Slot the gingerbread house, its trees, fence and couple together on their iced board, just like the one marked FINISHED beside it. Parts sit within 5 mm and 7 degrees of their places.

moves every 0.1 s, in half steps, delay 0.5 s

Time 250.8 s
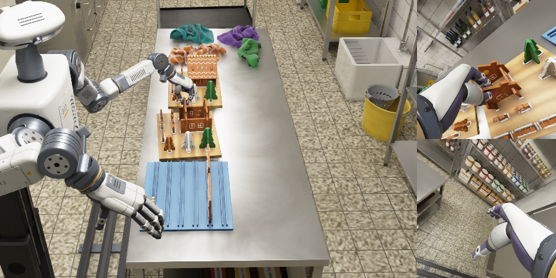C536 R461687434500600500600500501096t515488623i521606624m504606625r487607622l472604602e361668427 L477796726502600501401502490003t515463624i524445626m506445625r489457556l479460552e391758673

Lt499500500i500501500m500501500l500500501
Lt500502500i500498500m500498500l501500500
Lt500504500i500496500m500496500l501500500
Lt500508499i501488500m500491499r500501502l500500501
Lt500507500i500491500m500492500r500502505l500501504
Lt500504500i500495499r500501504l500501503
Lr501503504
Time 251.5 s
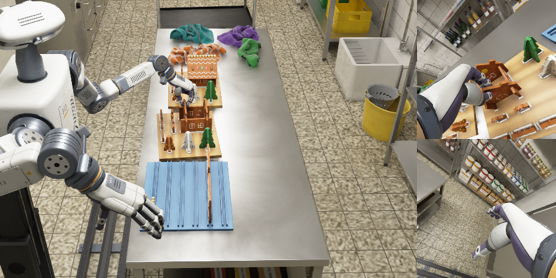C536 R461687434500600500600500501096t515488623i521606624m504606625r487607622l472604602e361668427 L477798726502600501401502490004t515464625i524444626m506444626r489457556l478460553e392759672

L500490500t500499500i500501500r501502504l501500502
L498470499e502500501
L498448499r500500502
L498434499r500500502l500500502
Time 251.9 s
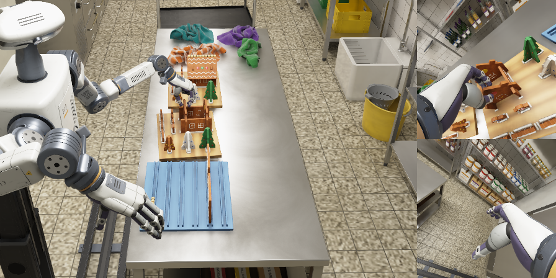C536 R461687434500600500600500501096t515488623i521606624m504606625r487607622l472604602e361668427 L477798726502600501401502490020t515471624i524435626m506437625r490458558l478460554e392759672

L498430499
L498440499l500500502
L500460500r499499501
L500482500
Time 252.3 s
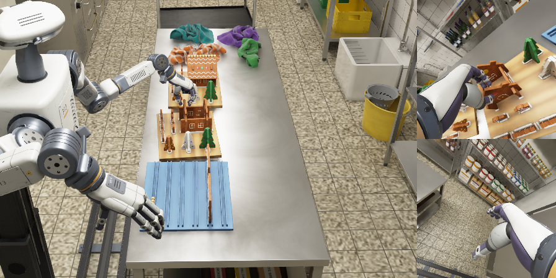C536 R461687434500600500600500501096t515488623i521606624m504606625r487607622l472604602e361668427 L477795726502600501401502490021t515471624i524435626m506435625r491461563l479461557e392758672

L500496500
hold
hold
Lt500512500i500488500m501488500
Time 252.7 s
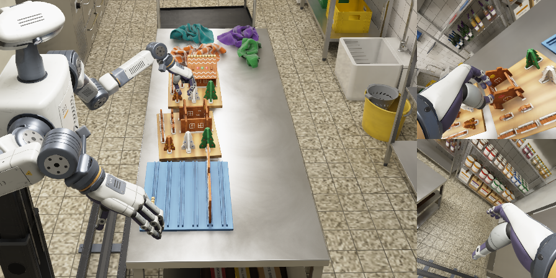C536 R461687434500600500600500501096t515488623i521606624m504606625r487607622l472604602e361668427 L477782726502600501401502490021t515471624i524435626m506435625r491461565l478461559e391756675

Lt500524500i500476500m501477500
Lt500534500i500467500m500473501
Lt500530498i499474499m500470499
Lm500480499
Lt500508498i500492498
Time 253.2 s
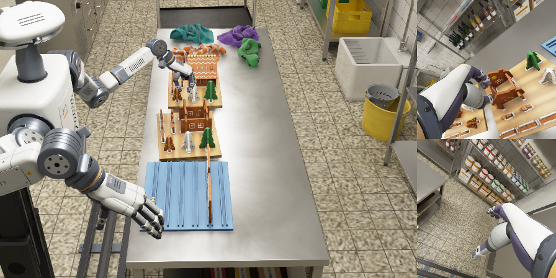C536 R461687434500600500600500501096t515488623i521606624m504606625r487607622l472604602e361668427 L477780726502600501401502490021t515471624i524435626m506435625r490460566l478461560e391755676

hold
hold
hold
L503488486t500488501i500512501m500512500
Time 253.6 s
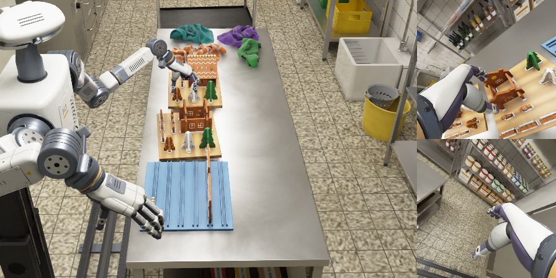C536 R461687434500600500600500501096t515488623i521606624m504606625r487607622l472604602e361668427 L477780726502600501401502490086t515504625i524402626m506405626r490460566l478461560e391755676

L510476468
L518476443t500486501i500513500m500512500
L523484419499502502500t500487500i500511500m500512500
L527494403t500487500i500512500m500512500
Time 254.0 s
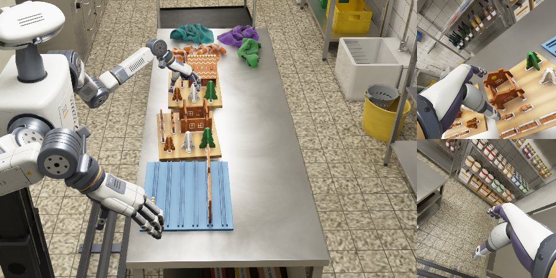C536 R461687434500600500600500501096t515488623i521606624m504606625r487607622l472604602e361668427 L477780726502600501401502490096t515513623i524394624m506394625r490460566l478461560e391755676

L532500396t500488500i500512500m500512500
L532508396498504499500t500489500i500512500m500512500
L532510396t500490500i500512500m500512500
L530514396499504502500t500491500i500512500m500512500e515528461
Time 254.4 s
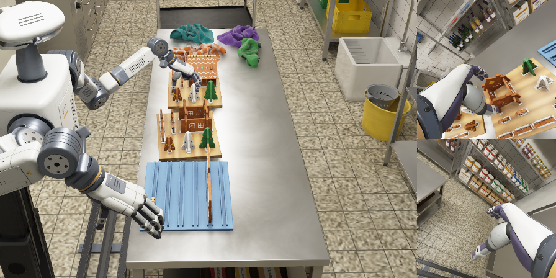C536 R461687434500600500600500501096t515488623i521606624m504606625r487607622l472604602e361668427 L479776717502600501401502490075t515498624i524408625m506407625r490460566l478461560e391756675

L531516398499504502500t500491500i500505500m500507500
L531520398t500492500i500505500m500505500
L530522400498502499500t500497500m500503500
L530524400498504499500i500502500m500501500
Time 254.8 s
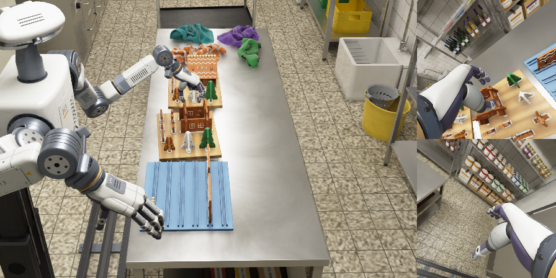C536 R461687434500600500600500501096t515488623i521606624m504606625r487607622l472604602e361668427 L486776696502600501400502492044t515483624i524424625m506423625r490460566l478461560e392761669

L530526400t501495499i500504499m500504499r500500499l501500499
L530530402499504502500t500498500i500501500m500501500r501500500l501500500
L528534406t500494498i500503499m500503499r500500499l500500499
L526536416500502500500t500501500i500499500m500499500r500500501l500500501
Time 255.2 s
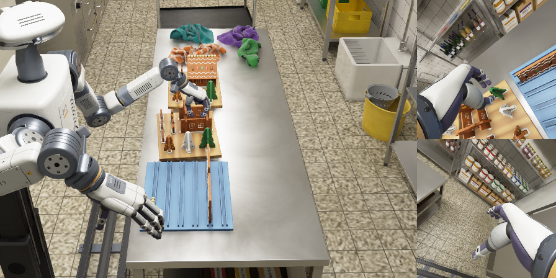C536 R461687434500600500600500501096t515488623i521606624m504606625r487607622l472604602e361668427 L492780674501600501400501494024t515473624i524433625m506433625r490460566l478461560e395767661

L521538431500502500500
L513538451m500499501
L508534473e498510473
L502522488
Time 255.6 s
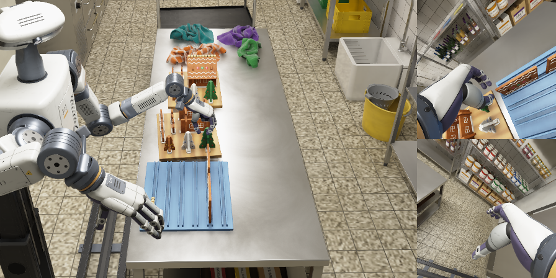C536 R461687434500600500600500501096t515488623i521606624m504606625r487607622l472604602e361668427 L499786653500600500400500497019t515470624i524436625m506436625r490460566l479461559e399771652

hold
hold
hold
L500510500
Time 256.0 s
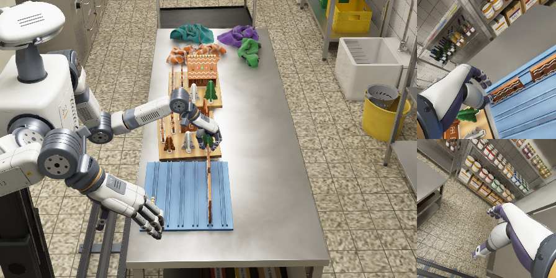C536 R461687434500600500600500501096t515488623i521606624m504606625r487607622l472604602e361669427 L502793640500600500400500498020t515471624i524436625m506435625r490460567l479461560e402774644

L500522500
L499528497
L501524498
L501520498
L501516498
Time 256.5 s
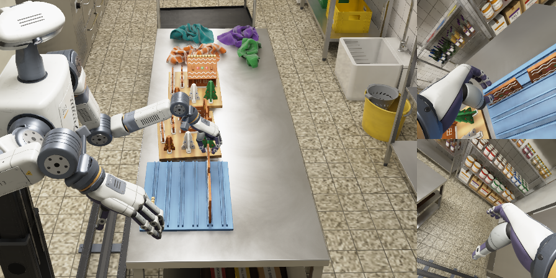C536 R461687434500600500600500501096t515488623i521606624m504606625r487607622l472604602e361669427 L503795640500600500400500498020t515471624i524436625m506435625r490460567l479461560e401774642

hold
hold
L500500500
hold
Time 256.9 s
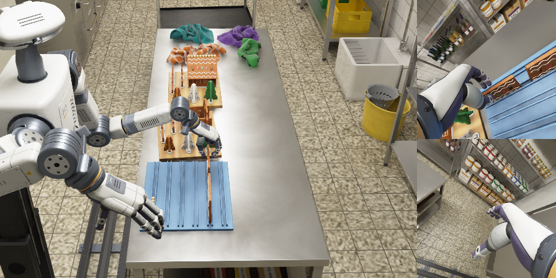C536 R461687434500600500600500501096t515488623i521606624m504606625r487607622l472604602e361669427 L503801639500600500400500498020t515471624i524436625m506435625r490460567l479461560e400775641

Lt500496501i500503501m500505500
hold
Lt500495500i500505500m500506500
Lt500494500i500507500m500506500
Lt500494500i500506500m500506500
Lt500495500i500506500m500506500
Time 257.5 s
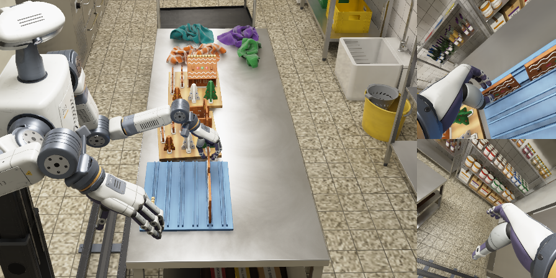C536 R461687434500600500600500501096t515488623i521606624m504606625r487607622l472604602e361669427 L503802639500600500400500498020t515471624i524436625m506435625r490460567l479461560e399775641

Lt500498499i500506499m500502499
Lt500493498i499503499m500503498r500500499l500500499
Lt501488496i499504498m499504497r500500497l500500497
Lt501485495i498505498m499505497l501500497
